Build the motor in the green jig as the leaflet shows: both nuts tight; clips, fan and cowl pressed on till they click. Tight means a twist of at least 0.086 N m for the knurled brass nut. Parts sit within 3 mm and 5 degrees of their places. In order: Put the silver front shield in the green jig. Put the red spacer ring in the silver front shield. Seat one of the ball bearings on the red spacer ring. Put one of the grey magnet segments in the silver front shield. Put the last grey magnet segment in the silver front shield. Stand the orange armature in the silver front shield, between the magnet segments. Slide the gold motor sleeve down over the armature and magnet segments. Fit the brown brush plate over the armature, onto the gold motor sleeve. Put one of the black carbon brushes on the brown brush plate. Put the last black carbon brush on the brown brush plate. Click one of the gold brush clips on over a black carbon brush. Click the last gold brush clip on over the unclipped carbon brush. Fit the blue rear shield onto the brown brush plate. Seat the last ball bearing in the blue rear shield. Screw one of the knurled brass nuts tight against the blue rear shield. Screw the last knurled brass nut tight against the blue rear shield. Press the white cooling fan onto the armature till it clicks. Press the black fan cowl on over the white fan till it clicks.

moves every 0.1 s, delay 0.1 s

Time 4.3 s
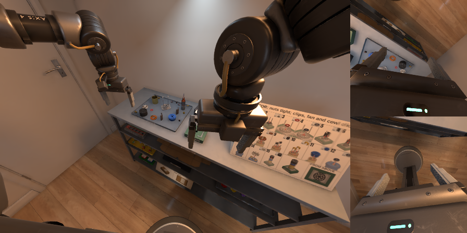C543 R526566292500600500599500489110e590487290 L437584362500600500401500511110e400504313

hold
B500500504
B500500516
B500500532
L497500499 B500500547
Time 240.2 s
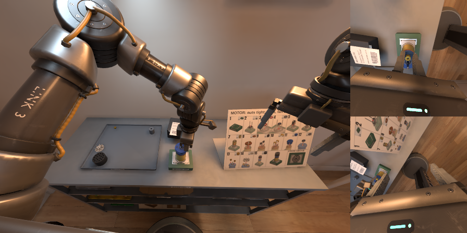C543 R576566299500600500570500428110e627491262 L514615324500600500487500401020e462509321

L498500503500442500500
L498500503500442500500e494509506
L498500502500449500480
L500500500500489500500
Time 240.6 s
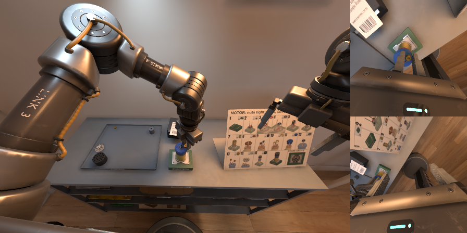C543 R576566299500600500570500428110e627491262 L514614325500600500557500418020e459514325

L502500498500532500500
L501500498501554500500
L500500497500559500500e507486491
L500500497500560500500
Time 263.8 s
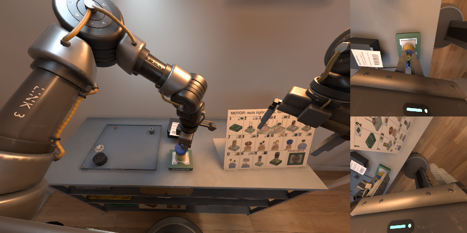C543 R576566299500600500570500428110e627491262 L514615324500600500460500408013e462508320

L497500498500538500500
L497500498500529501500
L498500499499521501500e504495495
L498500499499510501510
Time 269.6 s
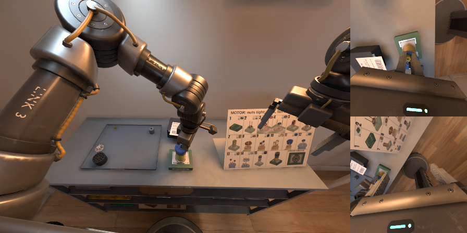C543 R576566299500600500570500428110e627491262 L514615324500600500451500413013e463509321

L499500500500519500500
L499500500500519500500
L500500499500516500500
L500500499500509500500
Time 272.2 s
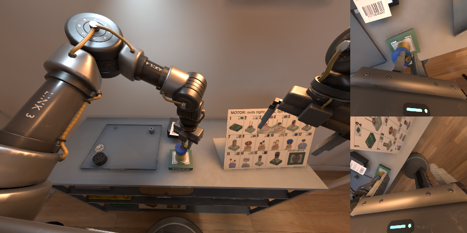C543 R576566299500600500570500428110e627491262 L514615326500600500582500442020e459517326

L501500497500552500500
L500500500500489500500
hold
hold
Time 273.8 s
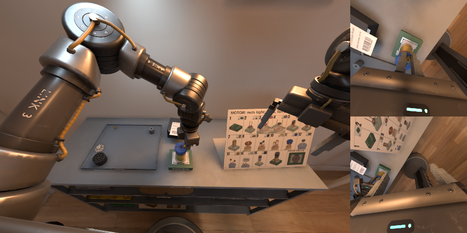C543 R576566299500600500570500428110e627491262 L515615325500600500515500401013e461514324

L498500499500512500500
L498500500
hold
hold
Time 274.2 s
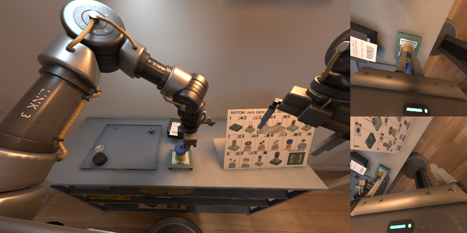C543 R576566299500600500570500428110e627491262 L515615324500600500497500400013e461513323

L498500500500508501500
L498500499500516500500
L498501499500519500500e503494495
L498501500500519500500
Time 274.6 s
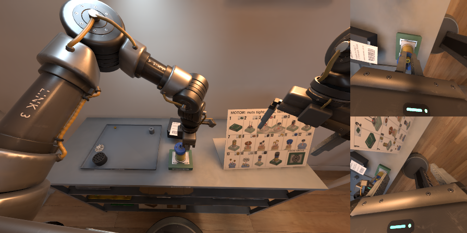C543 R576566299500600500570500428110e627491262 L515615324500600500486500401013e461512323

L498501500501520501500
L497501500501519501500
L497501500500519501500
L497501501500519500500
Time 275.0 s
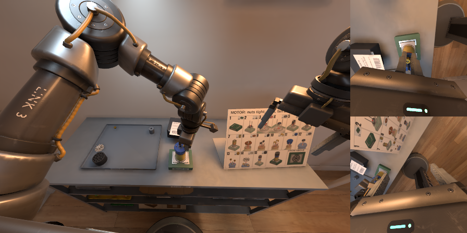C543 R576566299500600500570500428110e627491262 L515615324500600500462500407012e462509321

L496501501500519500500
L496501501500518500500
L497502501500512501500
hold
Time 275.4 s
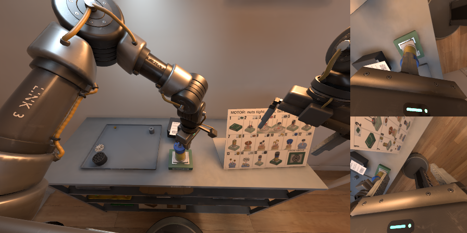C542 R576566299500600500570500428110e627491262 L515615323501600500436500424000e462508321

L498502502
L498502502501499500500
hold
hold
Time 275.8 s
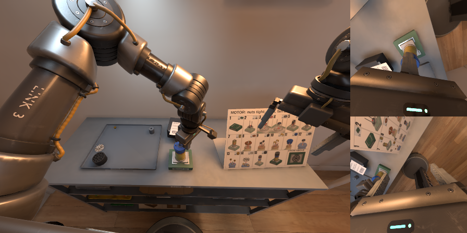C542 R576566299500600500570500428110e627491262 L515615323500600500432500426000e463508320

L499500501500500500500
hold
hold
hold
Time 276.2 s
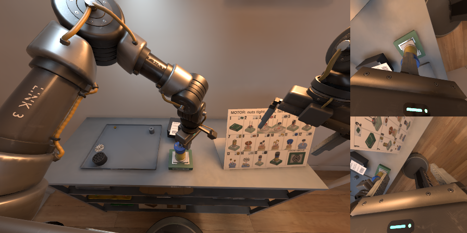C543 R576566299500600500570500428110e627491262 L515615323501600500432500427000e463508320

hold
L499500500500499500520
hold
L499500501
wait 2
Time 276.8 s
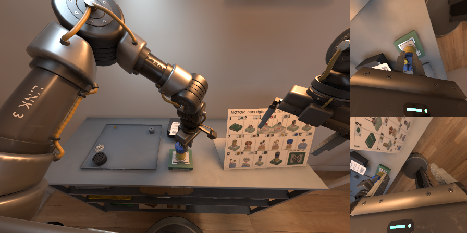C543 R576566299500600500570500428110e627491262 L515615323501600499432500427020e463508320

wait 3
L499500501500500500503
L499500501500500500503
L499500501501499500503
hold
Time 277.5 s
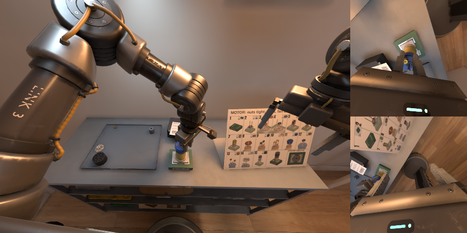C543 R576566299500600500570500428110e627491262 L515615323501600499432500427023e462508320

L500500500500500500500
hold
hold
L501500501500476500497
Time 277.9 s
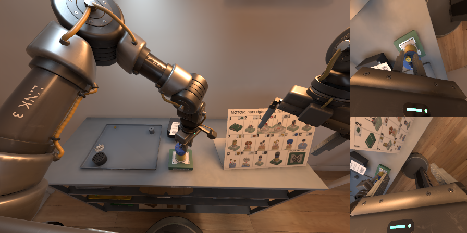C543 R576566299500600500570500428110e627491262 L515615323501600500432500426023e463508320

L501500502500452500500
L501500503500442500500
L500500503500446500500
L500500501500467500500e500504502
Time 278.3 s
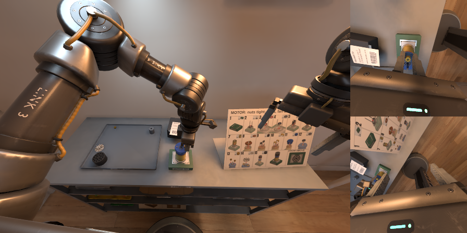C543 R576566299500600500570500428110e627491262 L515615324501600500490500401020e461511322

L500500500500488500480
hold
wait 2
L500500499500501500500
L500500499500505500500
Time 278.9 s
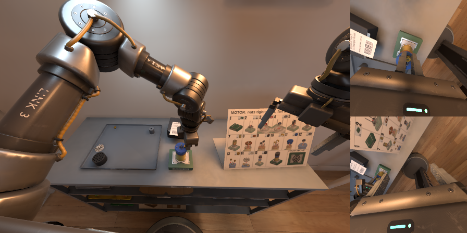C543 R576566299500600500570500428110e627491262 L515615324501600500510500400013e461512323

L500500498500509500500
L500500498500511500500
L500500498500511500500
L500500498500511500500
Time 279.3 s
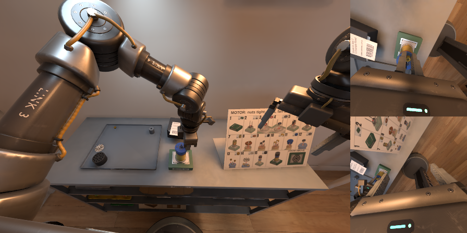C543 R576566299500600500570500428110e627491262 L515615324501600501502501400014e461512323

L500500498500511500500
L500500499500511500500
L500500499500511500500
L500500499499511500500
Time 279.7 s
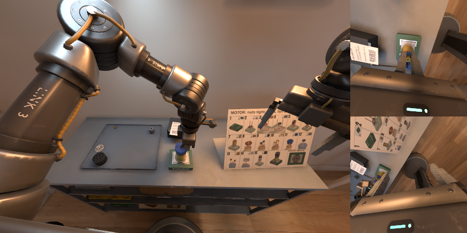C543 R576566299500600500570500428110e627491262 L515615324501600501484501401013e461511322

L500500499499511500500
L500500499500511500500
L500500499500511500500
L500500499500511500500
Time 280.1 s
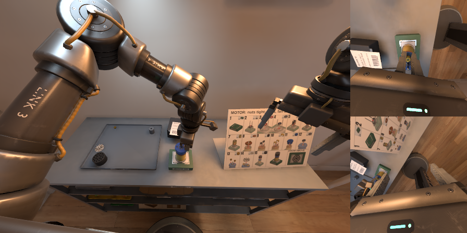C543 R576566299500600500570500428110e627491262 L515615324501600500469500405013e462511322

L499500499500511500500
L499500499500511500500
L499500499500511500500
L500500499500511500500
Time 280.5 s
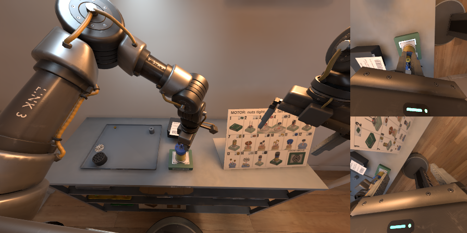C543 R576566299500600500570500428110e627491262 L515615323501600500454500411013e462510321

L500500499500510500500
L500500499500507500500
hold
hold
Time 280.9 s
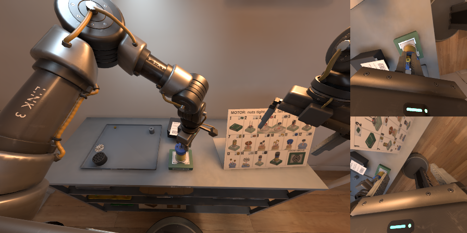C543 R576566299500600500570500428110e627491262 L515615323501600500443500418013e462509321

L500500500500500500510
L500500500500500500509
hold
hold
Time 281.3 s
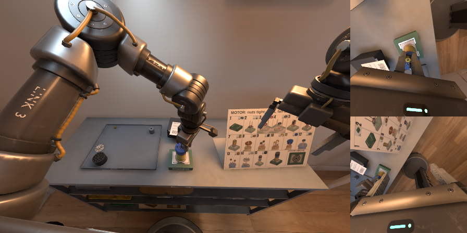C543 R576566299500600500570500428110e627491262 L515615323501600500442500418022e462509321

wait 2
L499495500
L500489500
L500480500
L498475500e494481490
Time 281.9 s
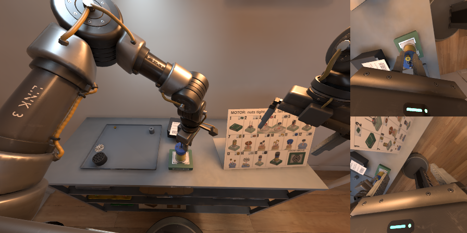C543 R576566299500600500570500428110e627491262 L515613323501600500443500418022e462508320

L491479504500497500500
L481487508500493500500
L468496515500488500500
L459503520500485500506
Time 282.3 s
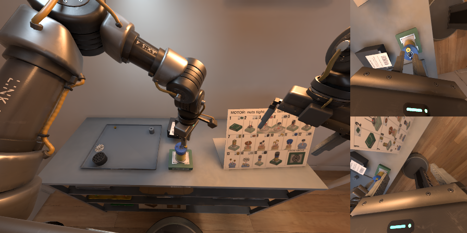C542 R576566299500600500570500428110e627491262 L511605325501600500447501415022e456502318

L454507522500483500500
L452509522500482500500
L451510523500482500500e460507505
L452511523500482500500
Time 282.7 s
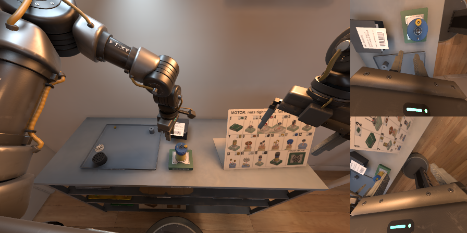C543 R576566299500600500570500428110e627491262 L493607334501600500468501405028e440504322

L453511523500482500500e459515505
L452512523500482501500e457521506
L451513523500482501500e456525505
L452513522500483500500e459526503
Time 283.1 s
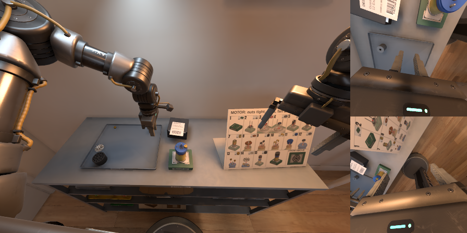C543 R576565299500600500570500428110e627491262 L473611344501600500494500400028e422510324

L452514523500482500500e461523500
L453514522500482501500e464524498
L452514523500482501500e467524497
L453514522500483500500e470521495
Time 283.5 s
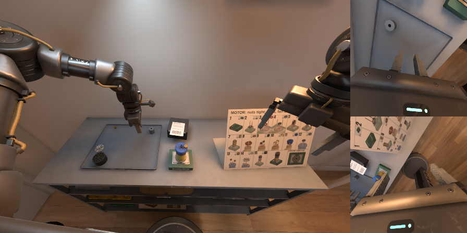C543 R576566299500600500570500428110e627491262 L453617353501600500520500402028e405520324

L453515522501483500500e472523495
L453516522501483501500e476522495
L453516523500482501500
L454516523500482500500
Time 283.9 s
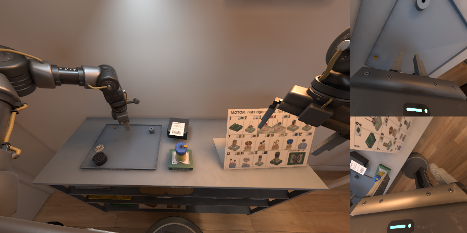C543 R576565299500600500570500428110e627491262 L433624362500600500544500410028e393530322

L454516522501483500500
L454517522501483501500
L457517521501484501500e494522501
L462517518500486500500
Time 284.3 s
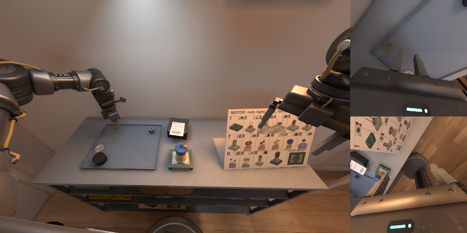C543 R576565299500600500570500428110e627491262 L413631372500600500565500424028e388537321

L470515514500489500500
L480511511501493500500
L490507506501496501500
L496504502
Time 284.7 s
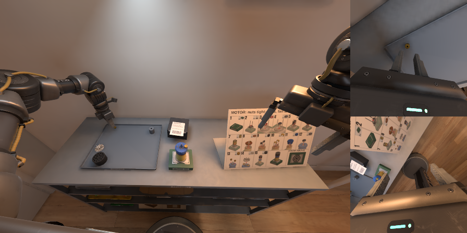C543 R576565299500600500570500428110e627491261 L400637378501600500577499436028e388544322

hold
L499501500
hold
hold
hold
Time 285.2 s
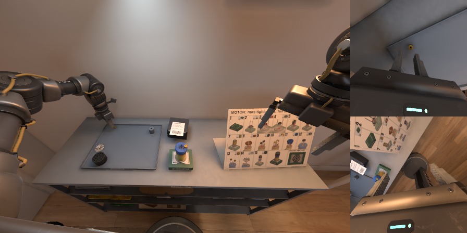C543 R576565299500600500570500428110e627491262 L399638379500600500578500437028e388545323

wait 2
L501501500500498500500
L501503501500497500500
L502504501500496500500
L503505502500494500500
L504506502500492500500
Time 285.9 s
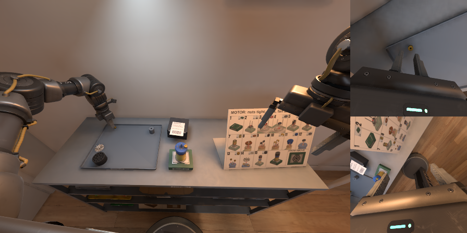C543 R576565299500600500570500428110e627491262 L399639379500600500580500440028e389546323

L505507502500492500500
L503511502500495500500
L501513501
L500511500
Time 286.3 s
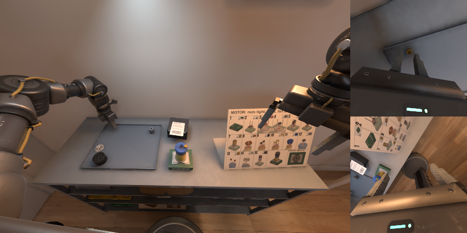C543 R576565299500600500570500428110e627491262 L401642380500600500586500448028e390548324

L500506500
L500502500
hold
L500500500500500500472
